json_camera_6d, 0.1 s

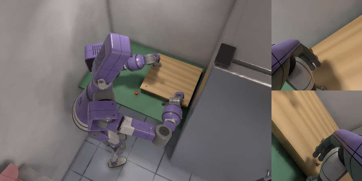R 306 84 1743, 27 51 82, 21 -86 47, 44, tips 15 17 124, 24 76 125, 6 76 125, -10 40 66. L 155 -200 1901, 3 48 87, -40 81 -43, 44, tips 15 -17 124, 24 -76 125, 6 -77 125, -10 -41 66. Base. Camera 1687, -2 -48 -88
{"right": {"position": [0.306, 0.084, 1.743], "rotation": [-0.940, -0.050, 0.337, 0.213, -0.859, 0.466], "gripper": 0.044, "thumb": [0.015, 0.017, 0.124], "index": [0.024, 0.076, 0.125], "middle": [0.006, 0.076, 0.125], "ring": [-0.010, 0.040, 0.066]}, "left": {"position": [0.155, -0.200, 1.901], "rotation": [0.917, 0.335, -0.216, -0.398, 0.809, -0.433], "gripper": 0.044, "thumb": [0.015, -0.017, 0.124], "index": [0.024, -0.076, 0.125], "middle": [0.006, -0.077, 0.125], "ring": [-0.010, -0.041, 0.066]}, "base": [0.000, 0.000, 0.000]}

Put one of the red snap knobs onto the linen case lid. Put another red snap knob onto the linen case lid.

{"right": {"position": [0.305, 0.085, 1.743], "rotation": [-0.940, -0.050, 0.338, 0.213, -0.859, 0.465], "gripper": 0.044, "thumb": [0.015, 0.017, 0.124], "index": [0.023, 0.076, 0.125], "middle": [0.006, 0.076, 0.125], "ring": [-0.010, 0.040, 0.066]}, "left": {"position": [0.154, -0.200, 1.900], "rotation": [0.917, 0.335, -0.216, -0.398, 0.809, -0.432], "gripper": 0.044, "thumb": [0.015, -0.017, 0.124], "index": [0.024, -0.076, 0.125], "middle": [0.006, -0.077, 0.125], "ring": [-0.010, -0.041, 0.066]}, "base": [-0.014, -0.018, 0.078]}
